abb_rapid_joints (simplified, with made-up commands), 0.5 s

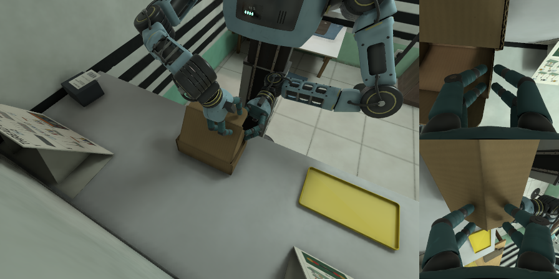R joints 71 11 -72 75 96 -98 -113, 423 37 190, -40 23 -89, -91 1 41, 49, tips 19 -32 132, 19 33 131, -19 33 131, -19 -33 131. L joints 32 42 -99 126 -53 -87 13, 397 82 126, 98 -9 -19, 7 99 -8, 10, tips 19 15 131, 19 -11 131, -19 -13 131, -19 12 131. Torso joints 792. Base. Camera 793 179 653, -50 -28 -82, -48 88 -1
T_ROB_R: MoveAbsJ [71.4,11.0,-71.7,75.5,95.8,-97.8,-112.5], v10, fine, tool0;
T_ROB_R: g_MoveTo 49.4;
T_ROB_R: Set_thumb [18.7,-32.4,131.7];
T_ROB_R: Set_index [18.6,33.1,130.9];
T_ROB_R: Set_middle [-18.6,32.7,131.2];
T_ROB_R: Set_ring [-18.6,-33.3,130.7];
T_ROB_L: MoveAbsJ [32.0,41.7,-99.1,125.9,-53.4,-86.9,12.5], v10, fine, tool0;
T_ROB_L: g_MoveTo 9.5;
T_ROB_L: Set_thumb [18.7,14.9,131.3];
T_ROB_L: Set_index [18.6,-10.9,130.9];
T_ROB_L: Set_middle [-18.6,-12.7,131.2];
T_ROB_L: Set_ring [-18.6,11.9,130.7];
Set_torso [792.1];
Set_base [0.0,0.0,0.0];

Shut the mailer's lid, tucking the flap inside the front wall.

T_ROB_R: MoveAbsJ [71.4,11.0,-71.7,75.4,95.7,-97.8,-112.6], v10, fine, tool0;
T_ROB_R: g_MoveTo 50.0;
T_ROB_R: Set_thumb [18.7,-33.4,130.7];
T_ROB_R: Set_index [18.6,33.3,130.7];
T_ROB_R: Set_middle [-18.6,32.6,131.3];
T_ROB_L: MoveAbsJ [44.8,80.2,-105.2,136.7,-67.5,-37.8,30.4], v400, fine, tool0;
T_ROB_L: g_MoveTo 40.1;
T_ROB_L: Set_thumb [18.7,28.0,130.7];
T_ROB_L: Set_index [18.6,-27.7,130.7];
T_ROB_L: Set_middle [-18.6,-28.7,131.2];
T_ROB_L: Set_ring [-18.6,28.0,130.6];
